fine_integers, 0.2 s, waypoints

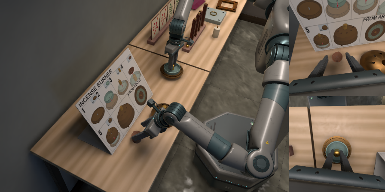R 543 37 857, 0 0 -100, 32 95 0, 25. L 574 541 876, 56 -10 -83, -18 -98 0, 75. Camera 369 1193 1867, 19 -65 -74, -95 -30 3
54306,3734,85718,-5144,-30950,4,2464,57418,54062,87619,29403,-2597,9101,7453

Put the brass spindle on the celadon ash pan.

54337,3710,85534,-14210,-27968,6,40,57450,54075,87614,29403,-2594,9097,7453
